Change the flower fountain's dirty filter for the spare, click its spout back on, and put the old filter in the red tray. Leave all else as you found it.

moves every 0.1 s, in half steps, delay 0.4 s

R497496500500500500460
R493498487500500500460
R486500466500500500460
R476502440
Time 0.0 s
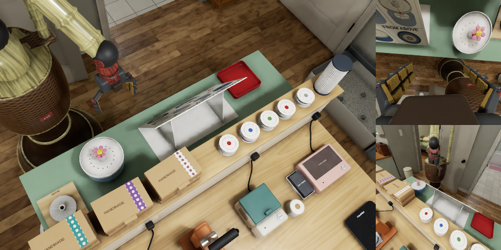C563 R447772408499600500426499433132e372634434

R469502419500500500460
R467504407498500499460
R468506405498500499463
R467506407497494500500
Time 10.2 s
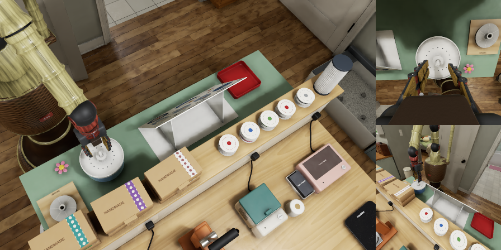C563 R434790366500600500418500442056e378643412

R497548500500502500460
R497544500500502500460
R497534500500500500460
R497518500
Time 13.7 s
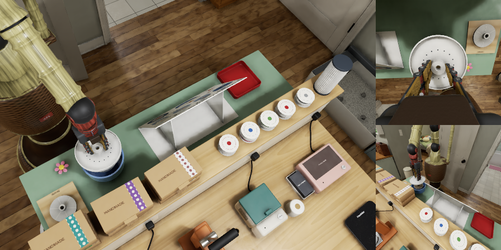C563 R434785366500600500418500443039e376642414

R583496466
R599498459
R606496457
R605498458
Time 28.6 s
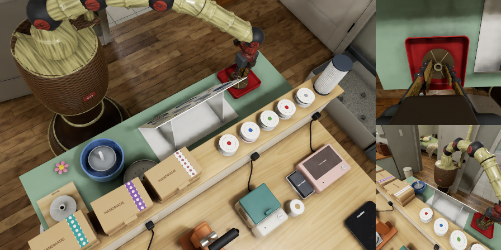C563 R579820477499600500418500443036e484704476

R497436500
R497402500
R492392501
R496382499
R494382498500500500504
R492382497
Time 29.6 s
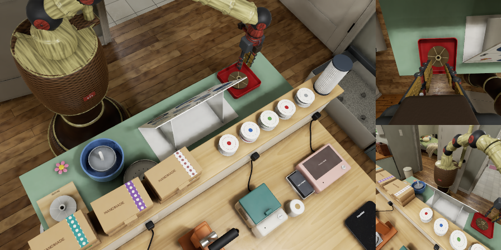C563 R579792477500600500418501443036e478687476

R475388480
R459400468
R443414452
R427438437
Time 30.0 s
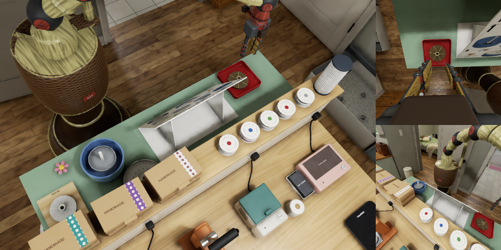C563 R578768476501600500418501443040e473676476

R418460430
R413484426
R413492426
R413498426
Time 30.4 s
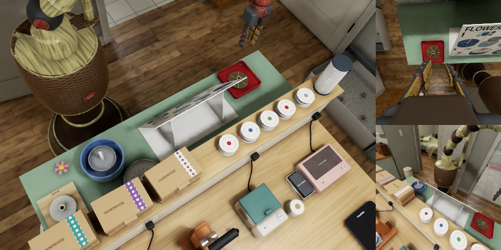C563 R570747469500600500418500443040e464664473

R414496424
R413496423
R412496425
R412496425
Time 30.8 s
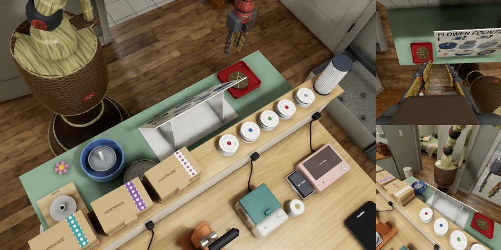C563 R551743452501600500418501443040e446648465

R412496425
R413496423
R413496423
R412496425
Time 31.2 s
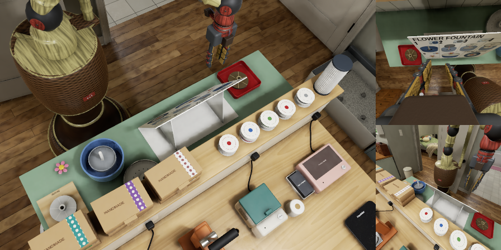C563 R536743438501600501418501443040e436643462

R412496425
R412496425
R412496425
R413496423
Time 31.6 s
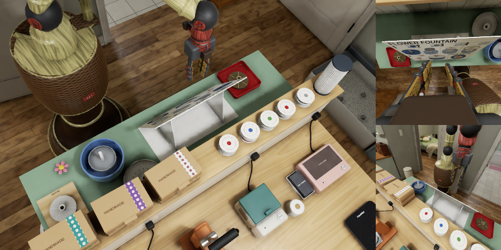C563 R516743420501600501418501443040e422636457

R413496423
R413498423
R413496423
R413498423496500502500
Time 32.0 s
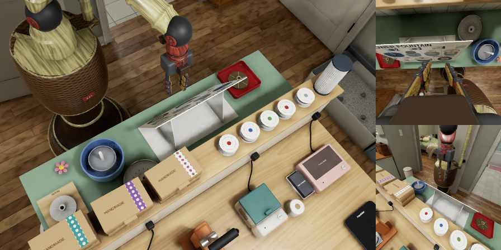C563 R500743406501600501418501443040e414634455

R413500426
R413504426
R413510423
R414518424
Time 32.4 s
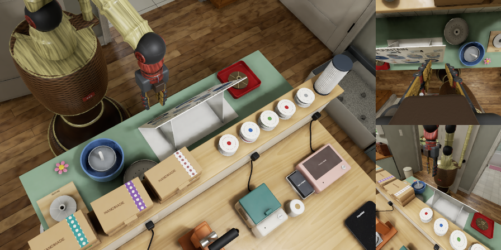C563 R482743390501600501418501443040e407633452

R416524426
R418532427
R418538427
R418542430
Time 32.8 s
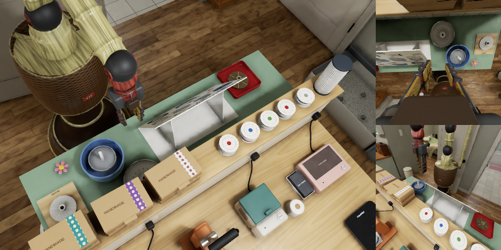C563 R462745372501600500418501443040e401633446

R419542431
R422542431
R422544431
R422544431
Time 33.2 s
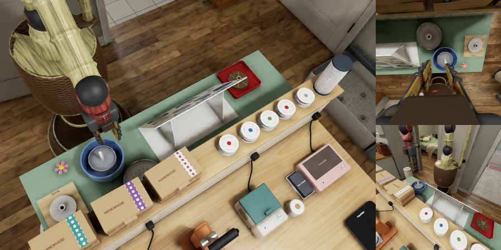C563 R446752357501600501418501443040e398636438

R421544429
R421544429
R421544432
R424548435
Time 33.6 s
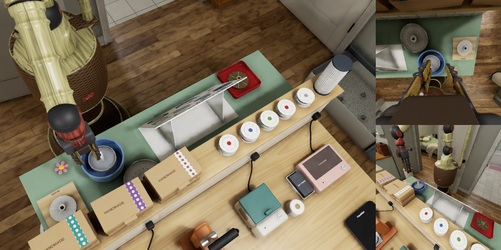C563 R431760344501600501418501443040e397639429

R430554437
R441570446
R455586460
R475600477
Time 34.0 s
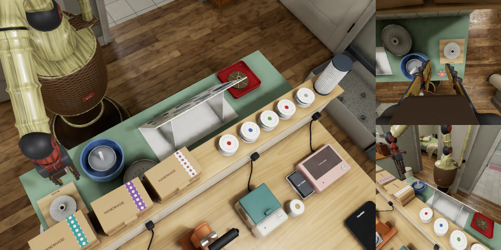C563 R415770330501600501418501443040e392646417

R489602491
R498586499
R502560501
R503530502
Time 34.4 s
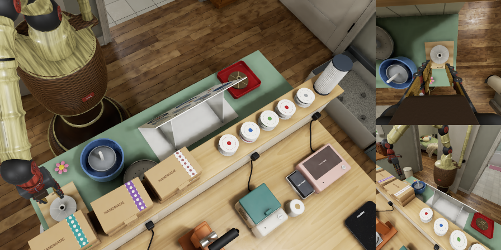C563 R402785318501600501418501443040e389656404

hold
hold
hold
R500498503
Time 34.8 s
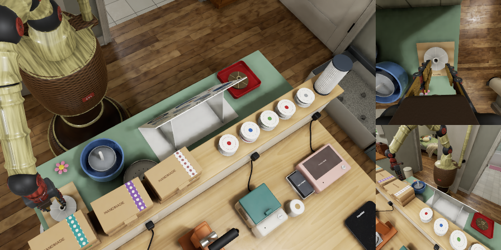C563 R400803317501600501418501443040e389665396

hold
R502498504
R503498505
hold
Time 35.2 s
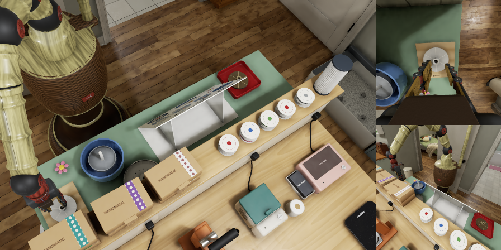C563 R400805317501600500418500443040e389666395

hold
hold
R503514505
R507532508
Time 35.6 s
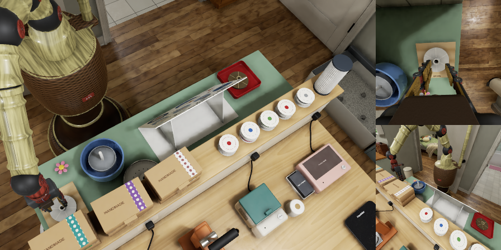C563 R401805317501600500418500443040e389666396

R507546511
R505546509500500500460
R504542508
R502530504
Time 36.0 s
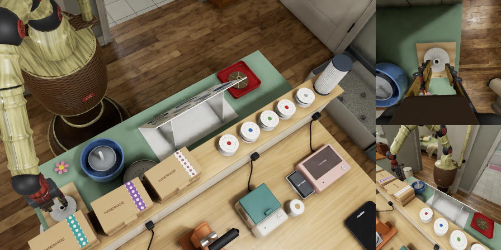C563 R401806317501600500418500443040e389666395

R500514503
hold
hold
hold
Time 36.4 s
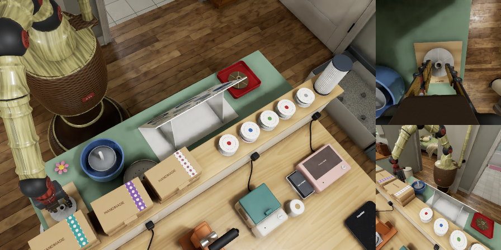C563 R402817318500600501418501443040e391673391

hold
hold
hold
hold
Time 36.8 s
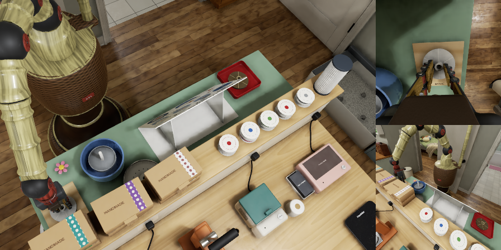C563 R402819319501600500418501443023e391673391

hold
hold
hold
hold
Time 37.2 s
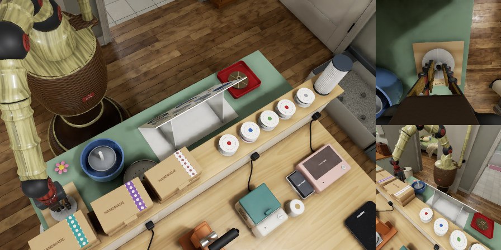C563 R402819319501600500418501443022e391673391

R500470503
R500440503
R499410502
R499396504
R504388508
R509392517
R526410538
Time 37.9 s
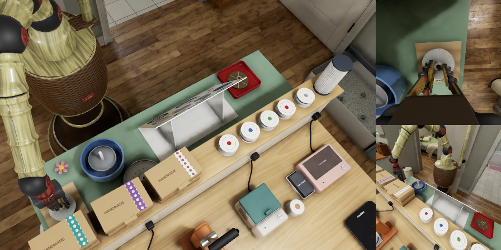C563 R402811319501600500418500443022e391670393

R541430561
R555462582
R559482590
R561496594
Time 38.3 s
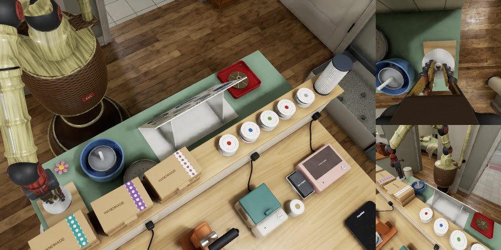C563 R403790321501600499418500443022e390658403

R559498593
R559500593
R560498591
R555500585
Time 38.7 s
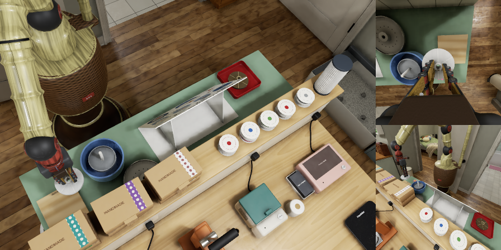C563 R416783340500600499418500443022e394647419

R547500573
R533504552
R519508531
R507516513
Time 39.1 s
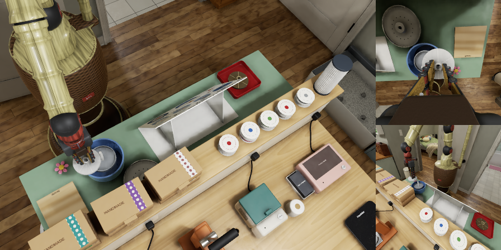C563 R428784358500600499418499443022e398642429

R501518506
R499512502
hold
hold
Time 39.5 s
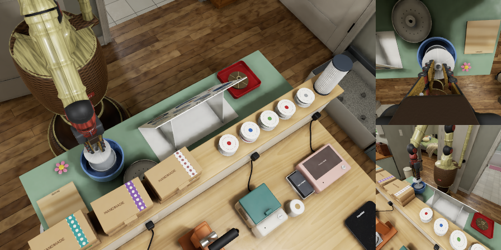C563 R433785366500600500418500443022e400642432

hold
hold
hold
hold
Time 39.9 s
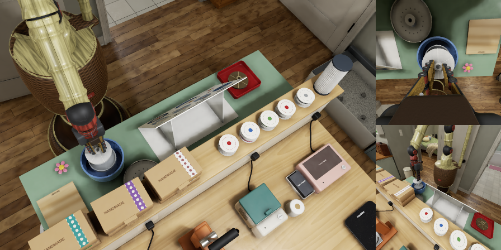C563 R433788366500600500418500443022e400643431

hold
R499498502
R503502502
R503506502
R503508502
R500508503
R499508502
R499506502
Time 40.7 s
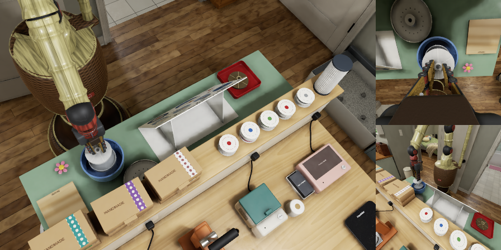C563 R434788366500600500418500443022e401643431

hold
hold
hold
R498516503
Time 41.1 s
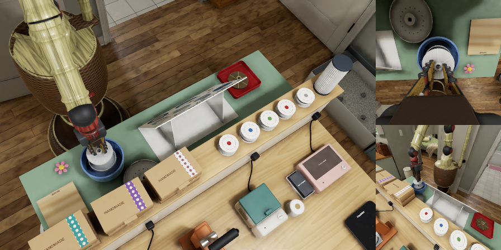C563 R434791366500600500418500443022e401644430

R499536502
R499548502
R497548500
R497542500
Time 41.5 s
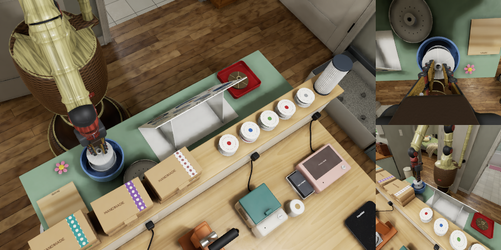C563 R434791366500600500418500443022e402644429

R499536502
R499524502
R499516502500500500514
R499506502
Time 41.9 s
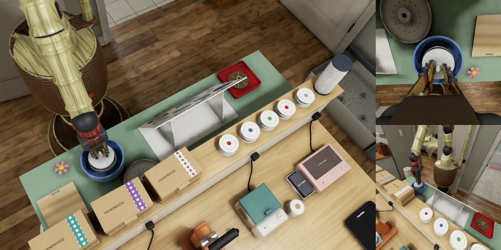C563 R434803366500600501418501443022e405650423

hold
hold
hold
hold
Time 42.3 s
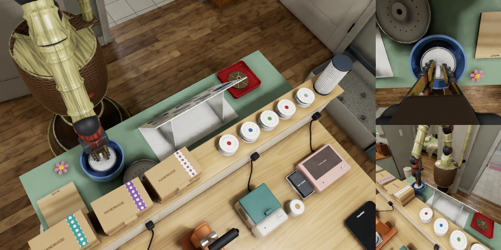C563 R434807366500600501418500443022e406652420

hold
hold
R499474502
R499446502
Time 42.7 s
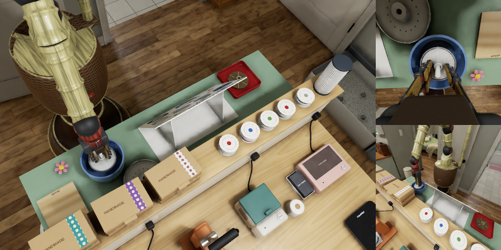C563 R434807366500600501418500443036e406652420

R499416502
R504406501500500500520
R531422489
R563452476
R587480467
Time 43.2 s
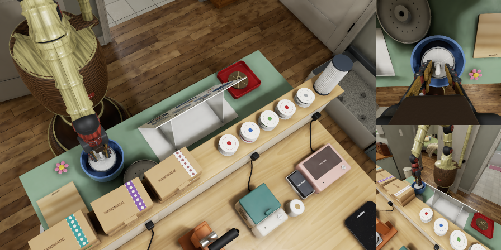C563 R434800366500600500418500443036e403647426

R597494462500500500500
R597500465
R594500465
R592508468
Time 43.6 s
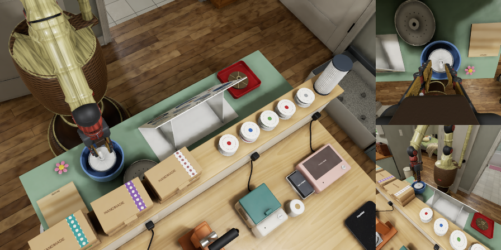C563 R440787364500600500418500443041e404644429

R587520467
R570548473
R549568480
R523568490
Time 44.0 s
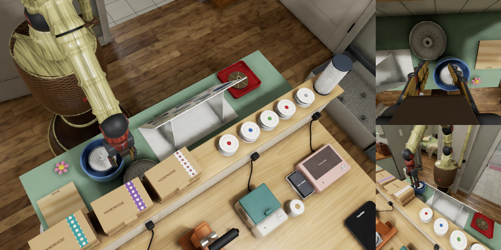C563 R463788355499600500418500443056e418653421

R507550498
R496524502
R496506502
hold
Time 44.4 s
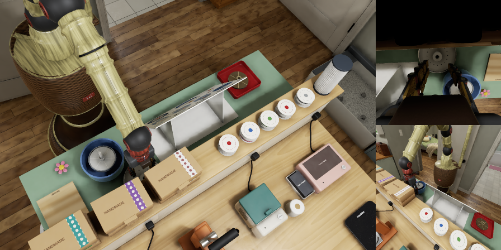C563 R477799349499600501418500443056e427663413

hold
R496518502
R493540502
R493556502
